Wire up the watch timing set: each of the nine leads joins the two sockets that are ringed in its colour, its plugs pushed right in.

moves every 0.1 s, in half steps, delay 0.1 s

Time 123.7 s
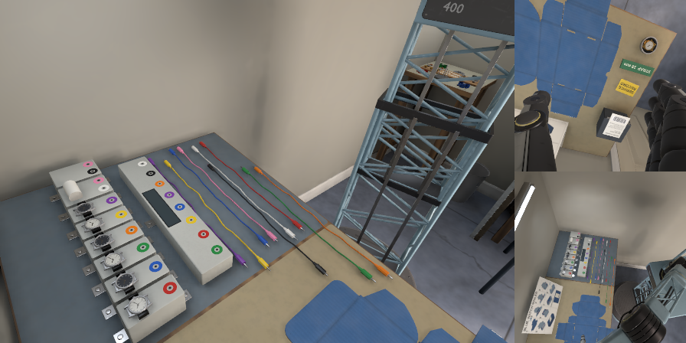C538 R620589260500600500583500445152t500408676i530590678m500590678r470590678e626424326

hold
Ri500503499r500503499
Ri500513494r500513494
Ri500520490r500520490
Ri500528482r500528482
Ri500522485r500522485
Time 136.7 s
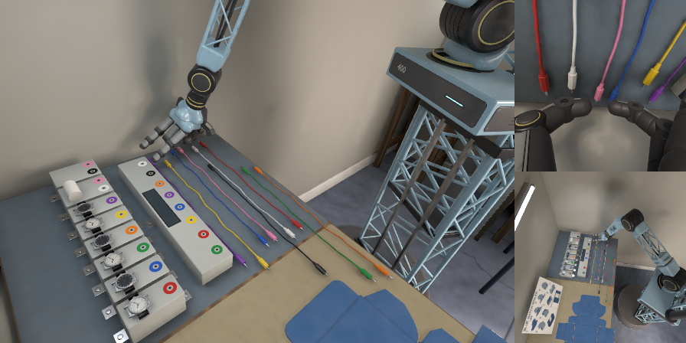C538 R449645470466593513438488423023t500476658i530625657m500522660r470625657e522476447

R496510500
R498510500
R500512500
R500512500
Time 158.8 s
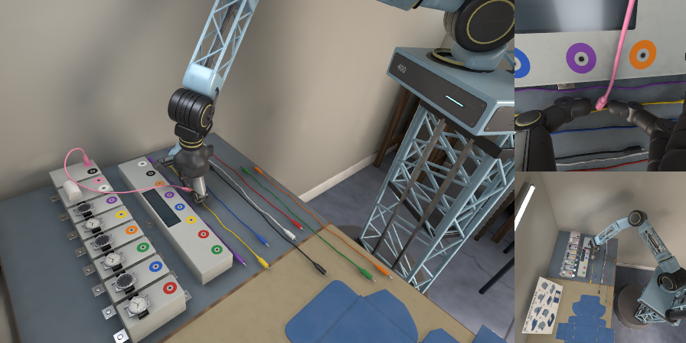C538 R467650418493599508443489581020t500477658i530625657m500521660r470625657e518496474

Rt500503500m500495500
Rt500503500m500495500
Rt500504500m500495500
Rt500504500m500495500
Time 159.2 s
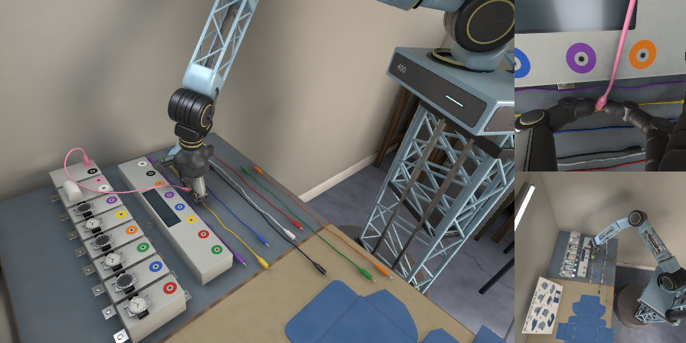C538 R467650418493599508443489581011t500481658i530625657m500515660r470625657e518496474

Rt500500499m500498499
Rt500501498i500497503m500495497r500497502
Rt500503497i500493506m500492495r500493506
Rt500505497m500492495r500493506
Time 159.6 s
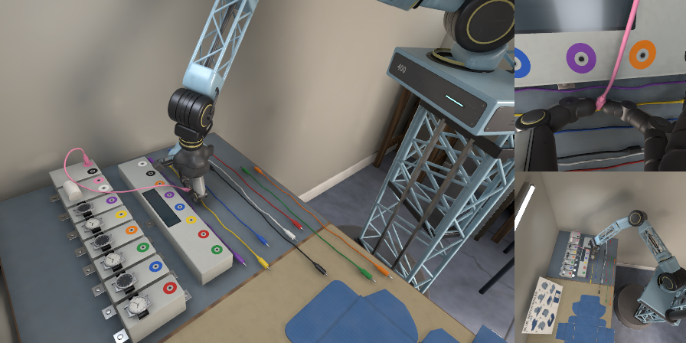C538 R467650418493599508443489582008t500481658i530625657m500513660r470624658e518496475

Rt500506497i500492506m500492496r500492506
Ri500492506r500492506
Ri500492506r500492506
Ri500492505r500492505
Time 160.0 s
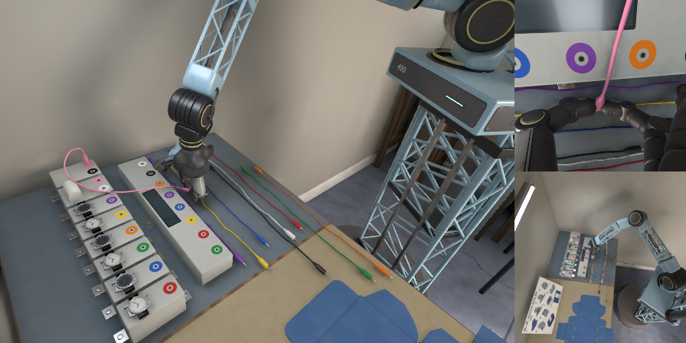C538 R467650418493599508443489581006t500482658i530615665m500511659r470615665e518496474

Ri500492505r500492505
Ri500492505r500492505
Ri500492505r500492505
Ri500493504r500493504
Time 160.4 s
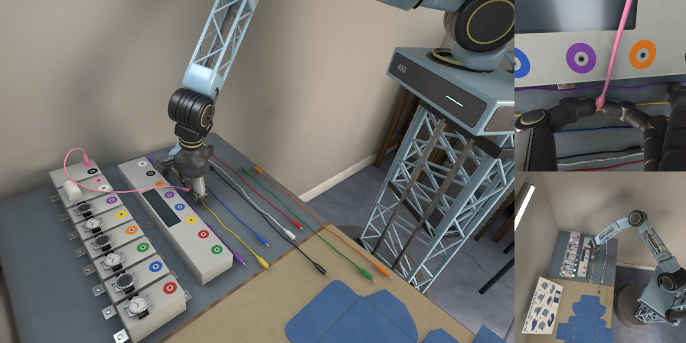C538 R467650418493599508443489581006t500482658i530606671m500511659r470605671e518496474

hold
Rt500503498i500499500m500496498r500499500
R500498500t500501500i500502499m500499500r500503498
R502496502t500499500m500501500
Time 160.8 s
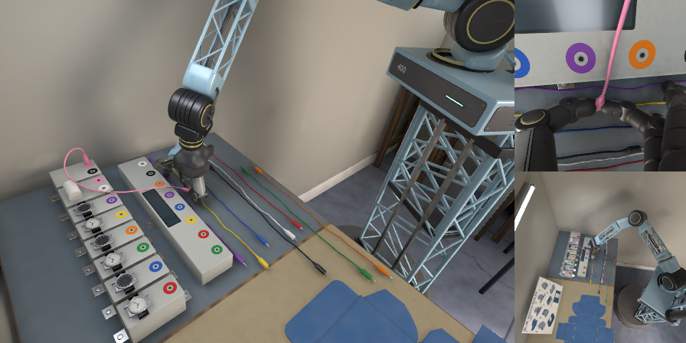C538 R467650418493599508443489582006t500482658i530601674m500512659r470599675e518496474

R504494504
R506496506t500499499m500501499
R506500504t500498499
R502506502t500498500m500502500
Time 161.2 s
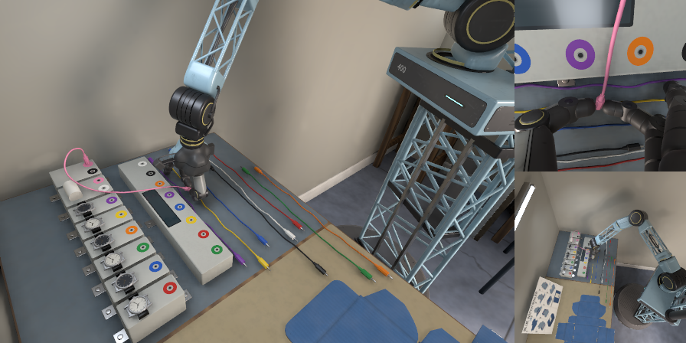C538 R468649418493599508443489582009t500481658i530603673m500513660r470602673e518495475

R500508500t500498500
R500510500t500499500i500508495m500503500r500509495
R500508500t500501500i500514491m500502500r500514491
R500506500i500514490r500516489
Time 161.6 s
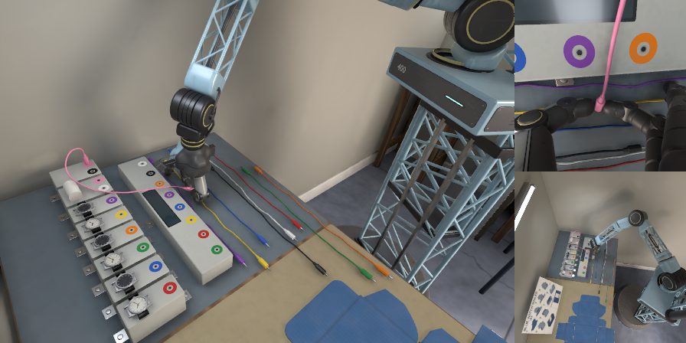C538 R468651419494599508443489582013t500479657i530604672m500515660r470604672e518496475

R500500500i500511491r500512491
Rt500501501i500505496
Ri500506495
Rt500501501
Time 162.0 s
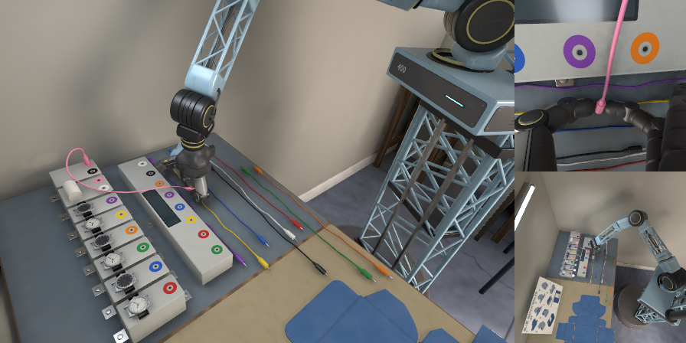C538 R468651419494599508443489582013t500480657i530616665m500516660r470620661e518496475

Ri500505496
Rt500500501
R500498500t500502501i500506494m500499501r500504496
R500494500t500505500m500496500
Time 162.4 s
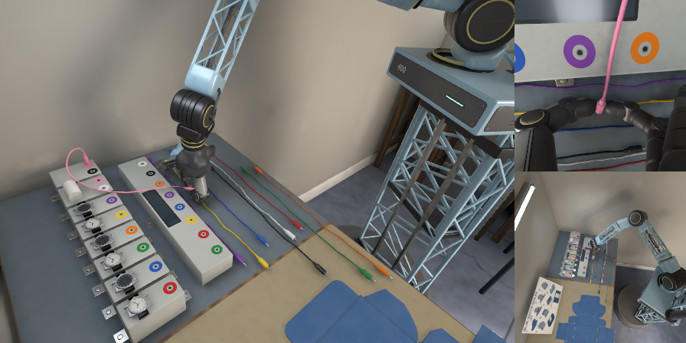C538 R468651419494599508443489582012t500481658i530620661m500516660r470621660e518496475

R500490500
R500492500t500500499i500504496m500499499r500502499
Rt500501498i500503497m500496497r500499502
Rt500503498i500499500m500493496r500494505
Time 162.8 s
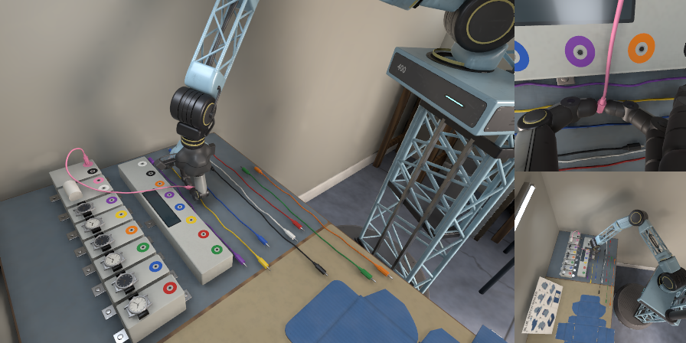C538 R468649419493599508443489581009t500484658i530620661m500516661r470625656e518495475

Rt500505497i500496503m500492496r500493506
Rt500503499m500495498r500496503
Rt500501500i500503497m500499500r500503498
Rt500499500i500507495m500501500r500505496
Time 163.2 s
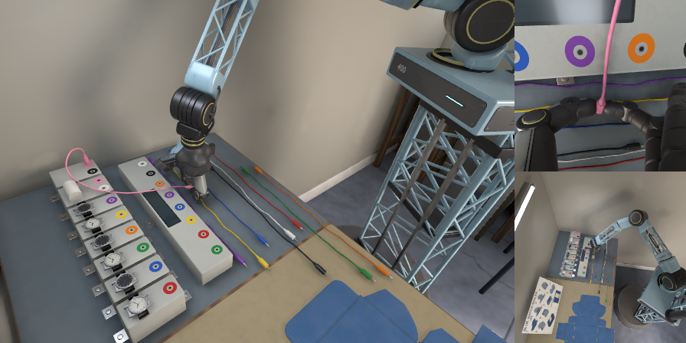C538 R468650419493599508443489581007t500483657i530612667m500514659r470619662e518495475

Rt500499500m500502500
Rt500498500
Rt500498500m500502500
Rt500496500m500504500
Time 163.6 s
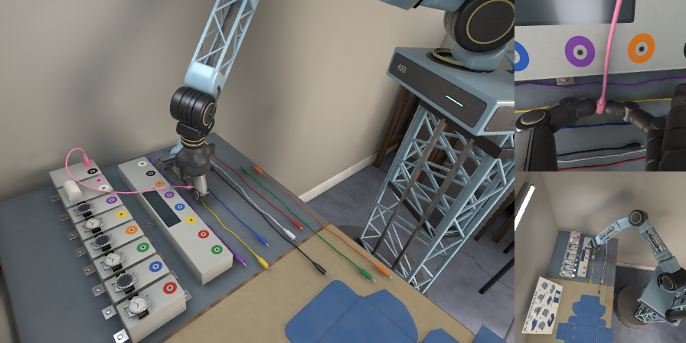C538 R468650419493599508443489581011t500482658i530617664m500516660r470624658e518495475

Rt500494500i500504497m500505500
Ri500506495m500505500
Ri500506495r500501499
Ri500504496
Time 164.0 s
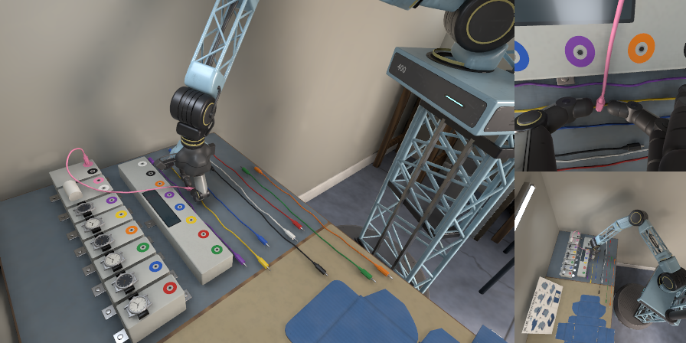C538 R468650419493599508443489581020t500477658i530620661m500521660r470624658e518495475

hold
Ri500502498
R500498500i500505496
R500492500i500503497
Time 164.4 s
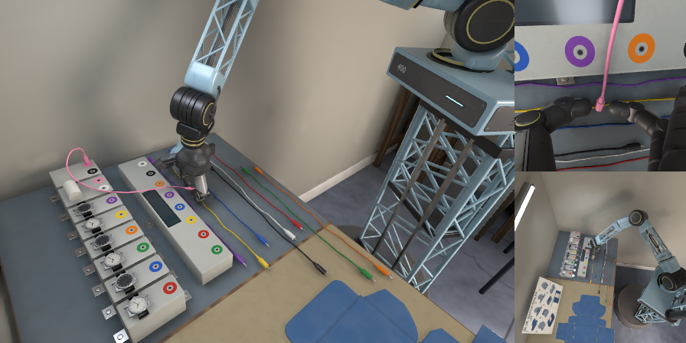C538 R468650419493599508443489581023t500476658i530620661m500523660r470624658e518495475

R498482500i500503497
R496468502
R492444502500498500500
R486436502500496498500
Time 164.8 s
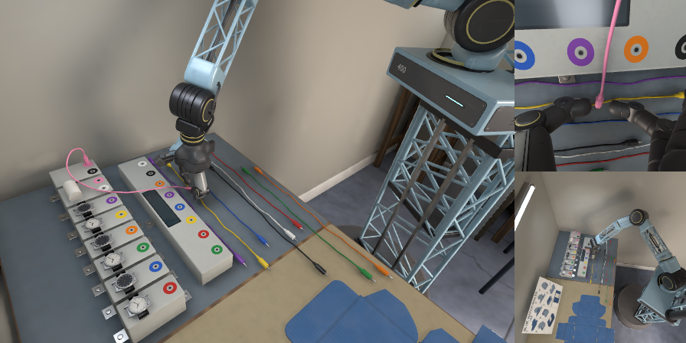C538 R468646419493599508443489581024t500476658i530624657m500523660r470624658e519492476

R484474500500496498500
R486522502500496498500
R492542498
R496530500
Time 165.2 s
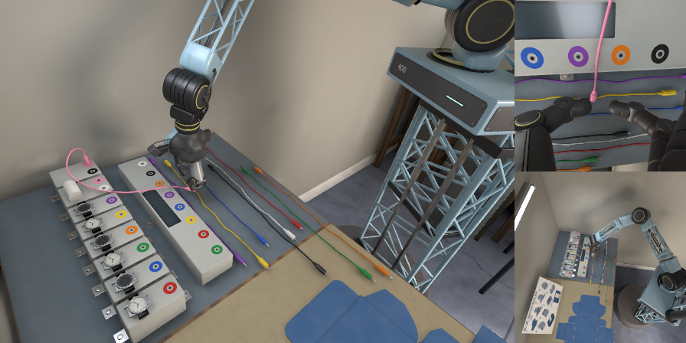C538 R465641419494599508441490580024t500475658i530624657m500523660r470624658e520491478

R500514500
hold
R500502500
hold
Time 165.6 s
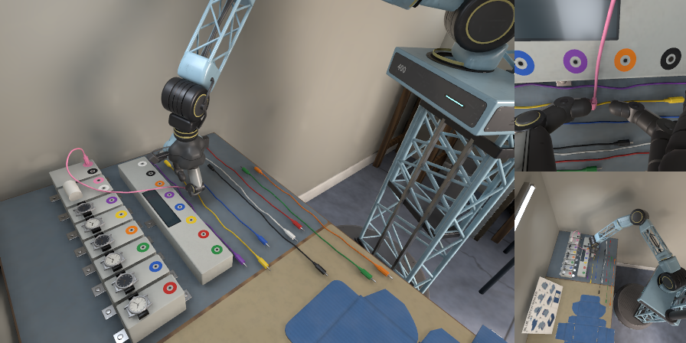C538 R464645419494600508440490580024t500475658i530624657m500523660r470624658e519494477

R504500500500502500500r500501499
R512504500502506494500t500501500m500499500
R518508498504510490500r500502498
R516514496
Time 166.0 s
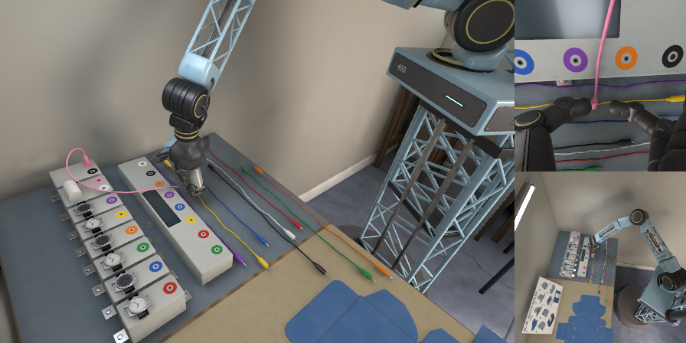C538 R466645419496600509442490581024t500476658i530624657m500523660r470623659e519494477

R510516498502504498500
R504510500500502500500
hold
hold
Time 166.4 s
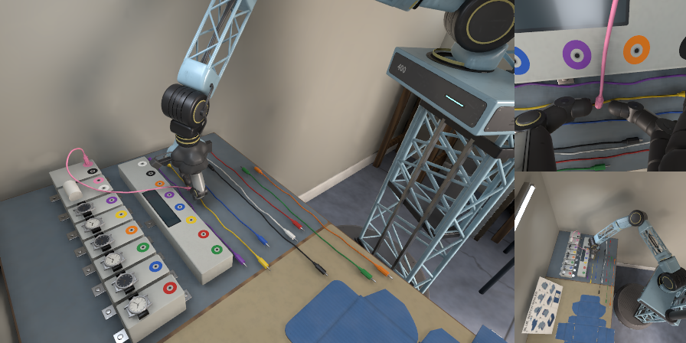C538 R468648419499599510445491583022t500476658i530624657m500522660r470623659e518496475

Rr500502498
Rt500503500m500496500
Rt500504500m500495500
Rt500505500r500502498
Rt500504500m500495500
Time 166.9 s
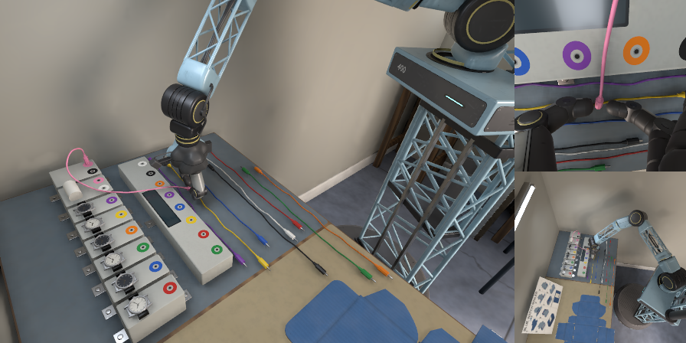C538 R468648418499599510445491583016t500479658i530624657m500518660r470622659e518496475

Rt500503500m500495500
Rt500503500m500495500
Rt500504500m500495500
Rt500504500m500495500
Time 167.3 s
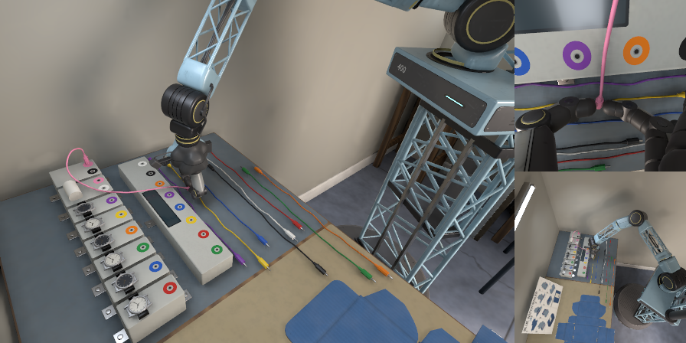C538 R468648418499599510445491583007t500482658i530624657m500513660r470622660e518496475

Rt500504500m500495500
Rt500500499m500498499
Rt500502497i500496503m500495496r500500499
Rt500504496i500493506m500492494r500496503
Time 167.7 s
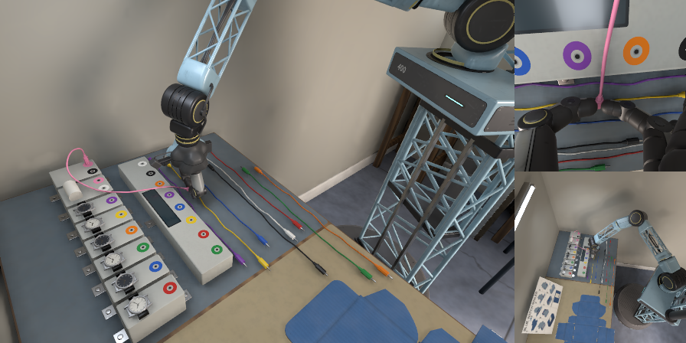C538 R468648418499599510445491583004t500484659i530624657m500511661r470622660e518496475

Ri500493506r500493506
Rt500506497i500492506m500491496r500493505
Rt500505498i500492506m500494497r500495504
Rt500503498i500492506m500496498r500497502
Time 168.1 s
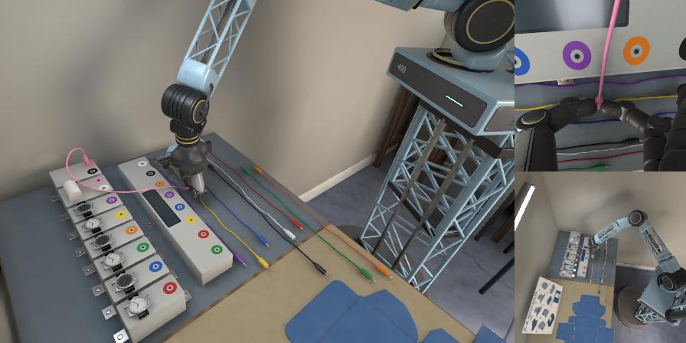C538 R468648418499599510445491583004t500483658i530616664m500511660r470612667e518496475

Ri500492505r500498501
Ri500493504r500500499
Rr500499500
Ri500497502r500497501
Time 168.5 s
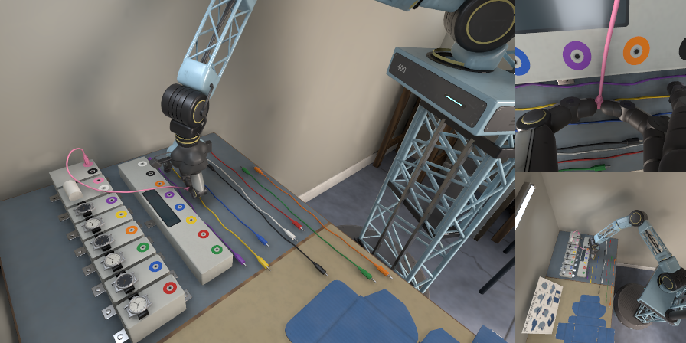C538 R468648418499599510445491583004t500483658i530606670m500511660r470609669e518496475

Ri500499501r500495503
R500496500t500506497i500501500m500492495r500497502
R500490500t500509495i500499500m500487492r500497502
R500476500t500510494i500496502m500484490r500495503
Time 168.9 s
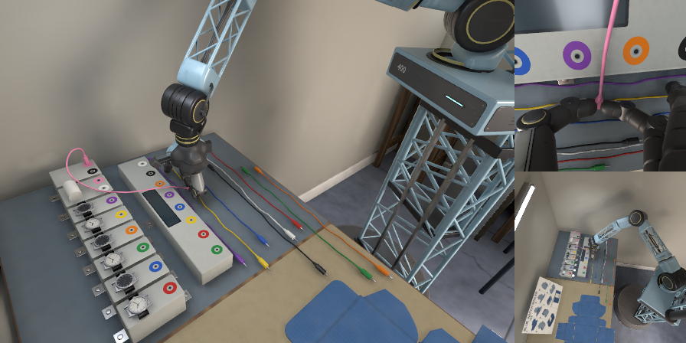C538 R468647418499599510445491583004t500483658i530606671m500511660r470606671e518496475

R500460500t500511494i500495503r500493503
R500436500504502502500i500493504r500493503
R498410500508506504500i500494503r500494503
R492392496516510514500t500512493m500482489
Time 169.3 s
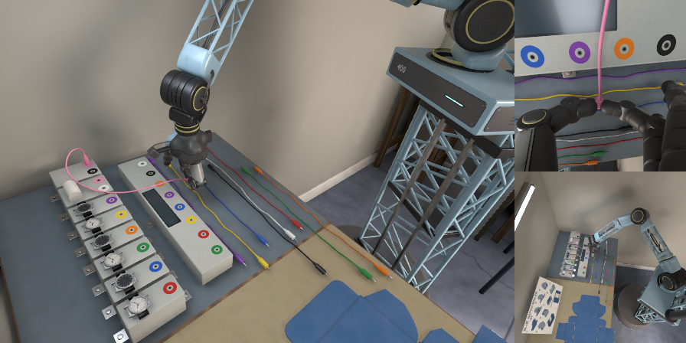C538 R467637419498599512446489583004t500484658i530599674m500511660r470598674e520490476

R484388494523516525500t500514492i500497501m500479487
R470400487525518535500t500516490m500476484r500498501
R450416485519516543500t500518488m500473481
R434434484509514548500t500520486m500471478
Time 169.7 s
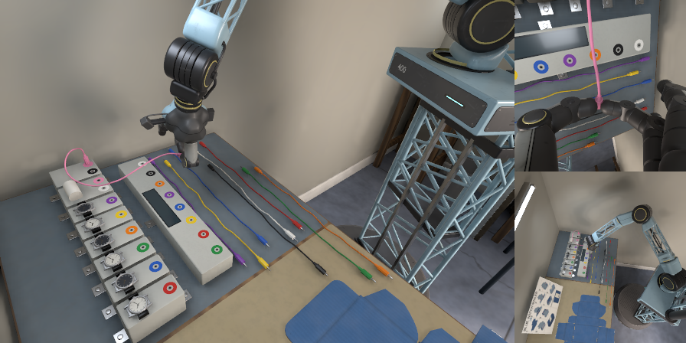C538 R462616417481594527459467585004t500484659i530595676m500511660r470596676e525470465

R424452484499510552500t500522485m500468475
R420468484489508552500
R418482484481504548500i500499500
R416488486475502543500
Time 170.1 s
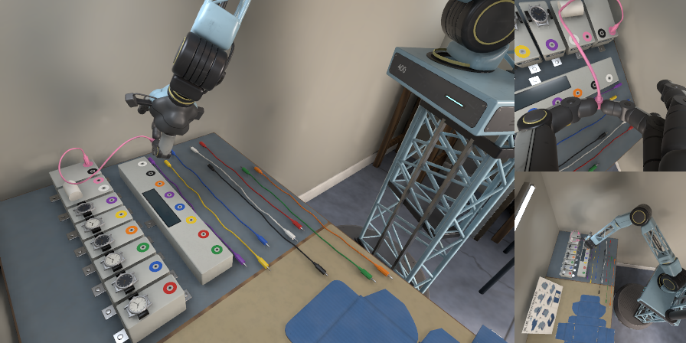C538 R446606414451583527480459589004t500484659i530595676m500511660r470595676e529461453

R416492488469498539500e487528538
R414496486465496537500e480546564
R410508490461496533500e472570585
R408522490457494531500e468592589
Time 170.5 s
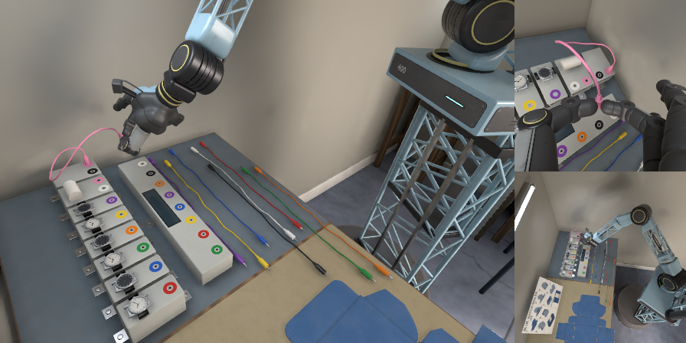C538 R428604411430571510488475596004t500484659i530594676m500511661r470595676e527466459

R420546492457492525500e468602577
R432564492461492521500e470612563
R450578493472492513500e473614547
R466588495482494508500
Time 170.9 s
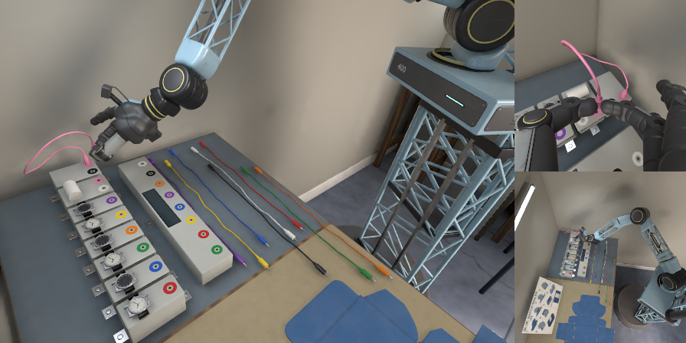C538 R411613408420559489487500599004t500484659i530594676m500511661r470595676e521484472

R480574499
R490552500
R496528500
R500512500500500502500t500521485m500469476r500499500
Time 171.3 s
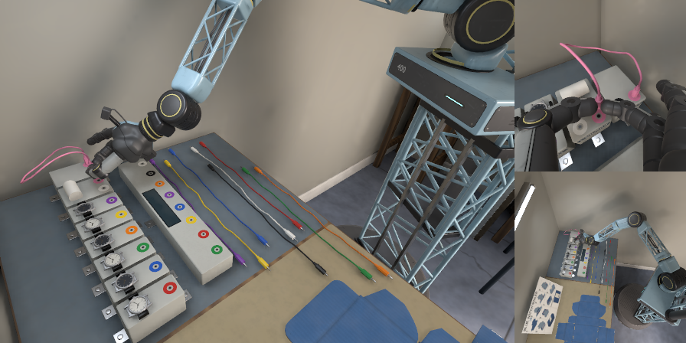C538 R407626407419557484485505599004t500484659i530594676m500511661r470595676e517502476

Rt500518487i500497501m500473481r500496501
Rt500515490i500493503m500478485r500493503
Rt500511492i500494503m500483489
Rt500511493i500499501m500484490r500499501
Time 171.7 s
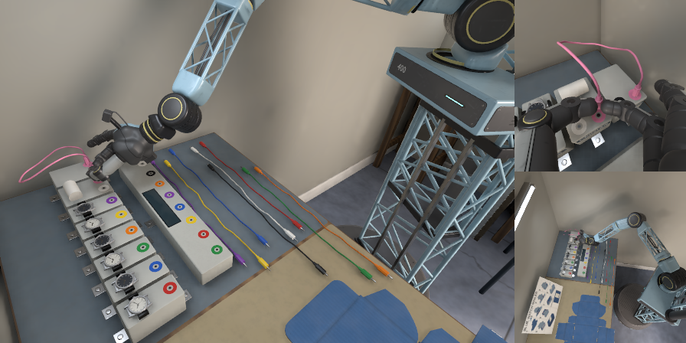C538 R407627408419556485485505599004t500484659i530590678m500511661r470590678e517504476

Ri500503499r500503499
R506506500504500502500
R514512500508500506500i500504498r500504498
R514514500506500506500
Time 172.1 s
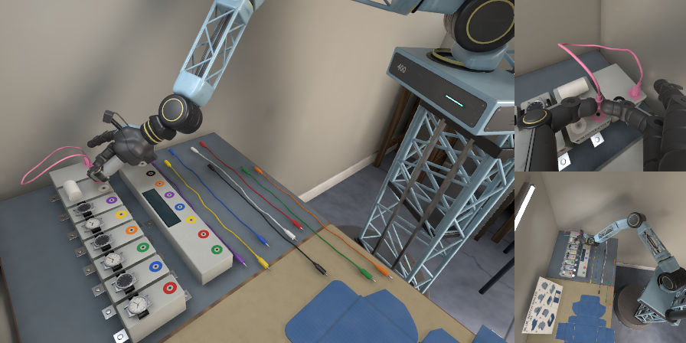C538 R408628408418556485484503599004t500484659i530591678m500511661r470591678e517504476

R508510500t500511492m500483489
R502508500m500484490
R500508500t500511493
R500508500
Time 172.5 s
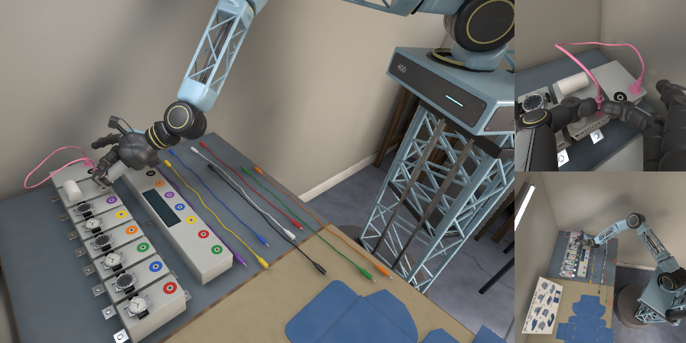C538 R409630408417554486484501599004t500484659i530594676m500511661r470594677e516506476

R500508500
hold
Rt500511492i500501500m500483489r500501500
Rt500514491m500480487
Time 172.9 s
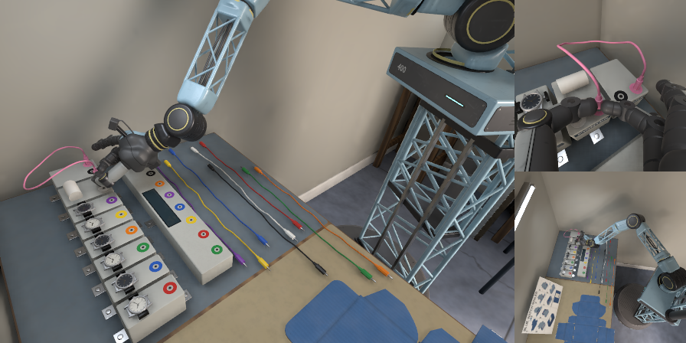C538 R409631408417554486484501599004t500484659i530594676m500511661r470594676e516507476

Rt500516489m500476484
Rt500519487m500473480
R500504500t500521485m500470477
R500508500t500521484m500468475
R502512500
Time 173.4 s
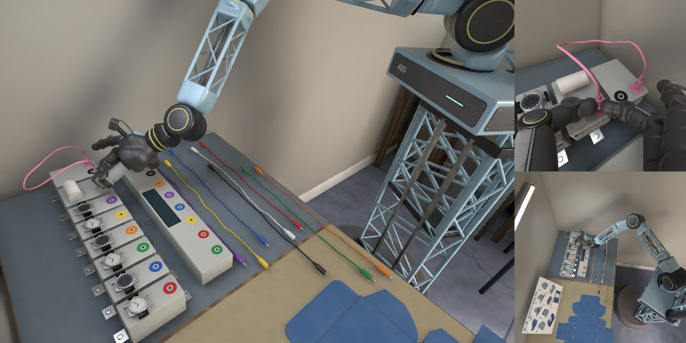C538 R409631408417554486484501599004t500484659i530595676m500511660r470595676e516507476

R502514500
hold
R500510500
hold
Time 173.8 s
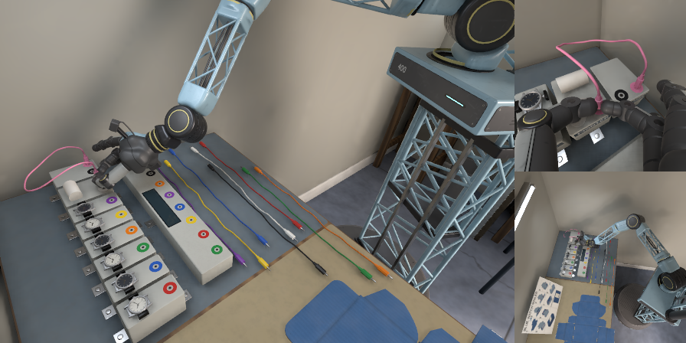C538 R409632408417554486485501599004t500484659i530595676m500511660r470595676e516508476

hold
hold
R500510500
R500512500
hold
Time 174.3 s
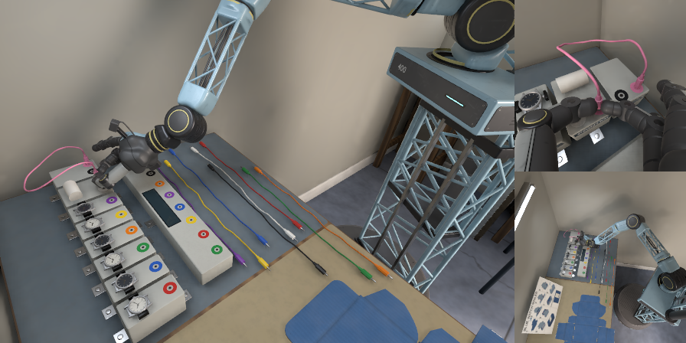C538 R409632408417554486485501599004t500484659i530595676m500511660r470595676e516508476

R502514500
hold
hold
hold
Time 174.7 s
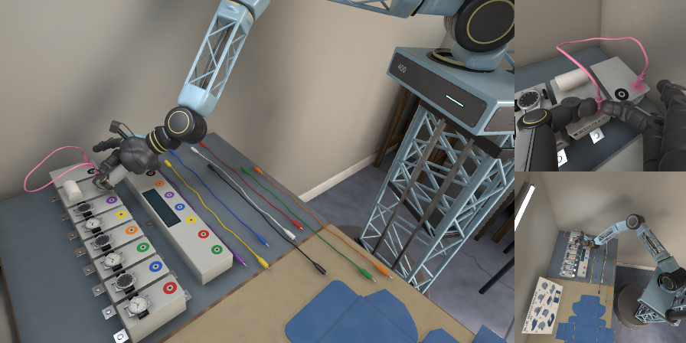C538 R409633408417554486485501599004t500484659i530595676m500511660r470595676e516509476

R500506500t500512493m500482490
R500504500t500499500m500499500
R500502500m500501500
R500500500t500499500
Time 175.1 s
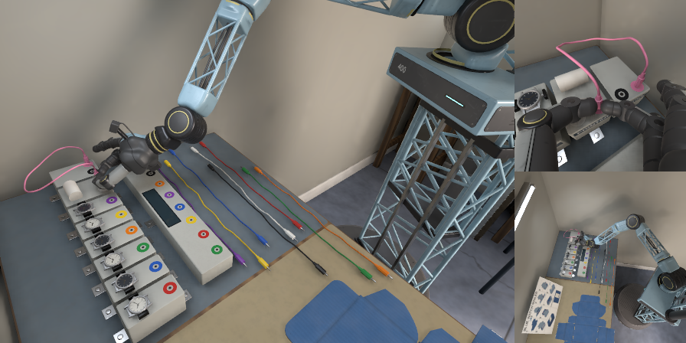C538 R409633408417554486485501599004t500484659i530595676m500511661r470595676e516509476

R500492500t500498500
R500486500m500502500
R496480500t500496500i500507497m500506500r500507497
R494478498t500498500i500517491m500505500r500517491
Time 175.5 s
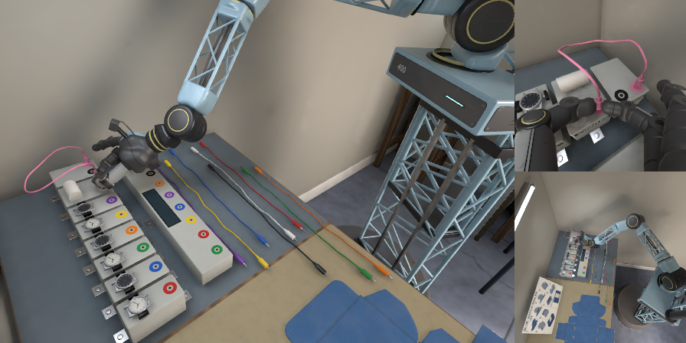C538 R409631408417554486484501599007t500482659i530595676m500512661r470595676e516508476

R490484498t500499499i500519489r500518489
R488494498i500516489r500515490
Rt500501499i500513490r500513491
Ri500511491r500511491
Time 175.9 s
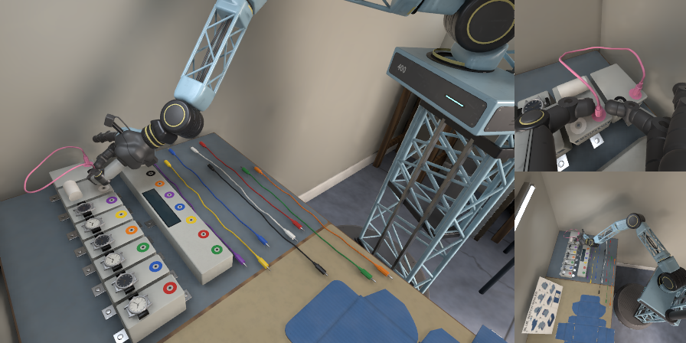C538 R407629407417554486484501599013t500481658i530615665m500517661r470614665e516505475

Rr500508493
R500500500r500505496
Rt500502500i500502498m500498500r500503498
Rt500505500m500494500
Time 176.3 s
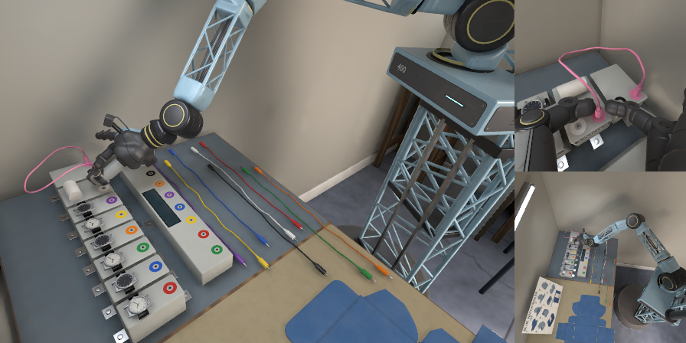C538 R407629407417554486484501599012t500481658i530624658m500517661r470625657e516505475

hold
Rt500504500m500494499
Rt500499500m500494499
R500504500t500506496i500497503m500488493r500498502
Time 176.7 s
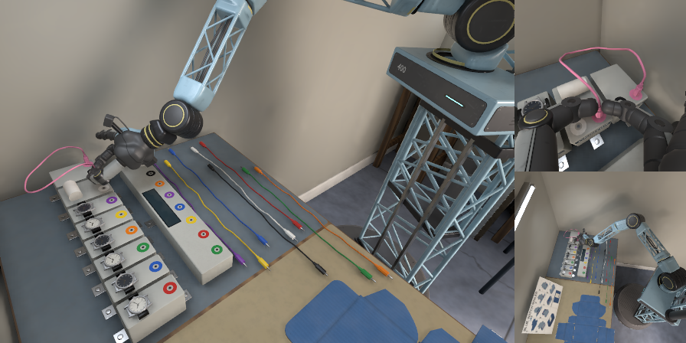C538 R407629407417554486484501599003t500485658i530624657m500511661r470625657e516506475

R500510500t500514491i500495505m500477484r500495505
R500516500t500521486i500493506m500469475r500491507
R502520500i500492506m500470476r500491507
R502524500i500492506m500470477r500492506
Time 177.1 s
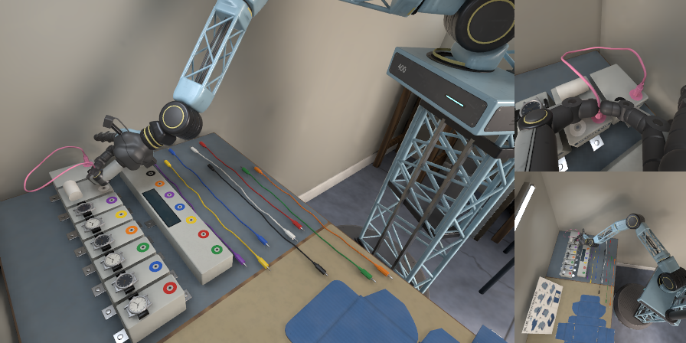C538 R407629407417554487485501599000t500486657i530619662m500509659r470618663e516507474

R502528500i500492506r500492505
R504534500t500519488i500492505m500470478r500492505
R504538500i500492505r500492505
R504540500i500492505r500492505
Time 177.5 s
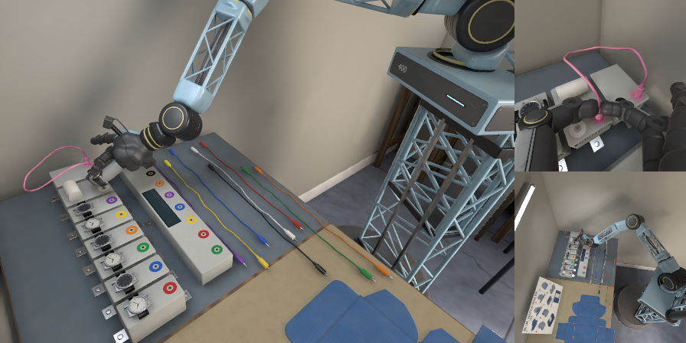C538 R406630407417553487485501599000t500487655i530609669m500509658r470608669e516508474

R504542500500500498500i500492505r500492505
R504544500i500492505r500492504
R506546502
hold
